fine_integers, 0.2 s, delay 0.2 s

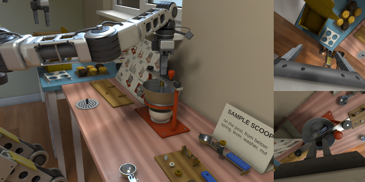R 525 -395 209, 0 0 -100, -57 -82 0, 19. L 380 420 300, 0 0 -100, 16 -99 0, 110. Base. Camera -93 -1003 494, 58 71 -39, 78 -63 1
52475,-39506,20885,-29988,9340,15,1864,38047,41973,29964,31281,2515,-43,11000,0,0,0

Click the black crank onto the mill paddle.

52483,-39503,20986,-29987,9343,20,3064,38016,41964,29950,31279,2514,-35,11000,-9,-1,-1
